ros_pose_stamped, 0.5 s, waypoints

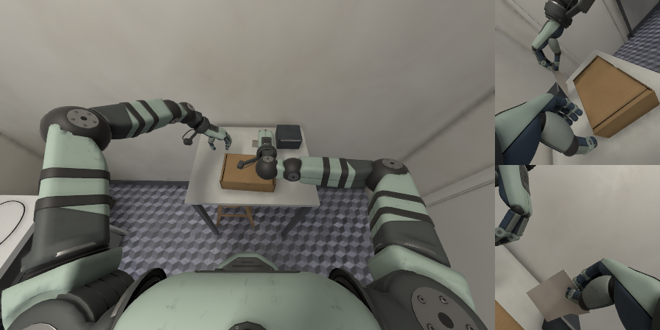R 570 -57 194, 58 -4 -81, 81 -5 58, 0, tips 13 34 104, 17 43 105, 3 42 105, -10 38 102. L 579 115 145, 0 0 -100, -11 99 1, 40, tips 13 -13 105, 17 -66 105, 3 -65 105, -10 -66 102. Base. Head 0 56. Camera 127 0 687, 56 0 -83, 0 -100 0
right_pose: {position: {x: 0.5699, y: -0.0570, z: 0.1942}, orientation: {x: 0.695, y: 0.652, z: 0.208, w: 0.223}}
right_gripper: {position: 0.0000}
right_thumb: {thumb_x: 0.0126, thumb_y: 0.0336, thumb_z: 0.1036}
right_index: {index_x: 0.0170, index_y: 0.0431, index_z: 0.1045}
right_middle: {middle_x: 0.0031, middle_y: 0.0420, middle_z: 0.1049}
right_ring: {ring_x: -0.0104, ring_y: 0.0382, ring_z: 0.1025}
left_pose: {position: {x: 0.5792, y: 0.1153, z: 0.1454}, orientation: {x: 0.054, y: -0.999, z: -0.002, w: 0.002}}
left_gripper: {position: 0.0402}
left_thumb: {thumb_x: 0.0125, thumb_y: -0.0128, thumb_z: 0.1046}
left_index: {index_x: 0.0175, index_y: -0.0658, index_z: 0.1052}
left_middle: {middle_x: 0.0033, middle_y: -0.0655, middle_z: 0.1050}
left_ring: {ring_x: -0.0102, ring_y: -0.0661, ring_z: 0.1023}
base: {forward: 0.0000, left: 0.0000, turn_left: 0.000}
head: {pan: 0.001, tilt: 0.977}

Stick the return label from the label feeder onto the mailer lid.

right_pose: {position: {x: 0.5224, y: -0.0021, z: 0.1939}, orientation: {x: 0.700, y: 0.646, z: 0.205, w: 0.224}}
right_thumb: {thumb_x: 0.0126, thumb_y: 0.0416, thumb_z: 0.1006}
right_index: {index_x: 0.0170, index_y: 0.0371, index_z: 0.1025}
right_middle: {middle_x: 0.0034, middle_y: 0.0395, middle_z: 0.1035}
right_ring: {ring_x: -0.0104, ring_y: 0.0386, ring_z: 0.1024}
left_pose: {position: {x: 0.5793, y: 0.1160, z: 0.1454}, orientation: {x: 0.054, y: -0.999, z: -0.002, w: 0.002}}
left_gripper: {position: 0.0400}
left_thumb: {thumb_x: 0.0125, thumb_y: -0.0124, thumb_z: 0.1042}
left_index: {index_x: 0.0182, index_y: -0.0659, index_z: 0.1052}
left_middle: {middle_x: 0.0032, middle_y: -0.0653, middle_z: 0.1051}
left_ring: {ring_x: -0.0103, ring_y: -0.0657, ring_z: 0.1023}
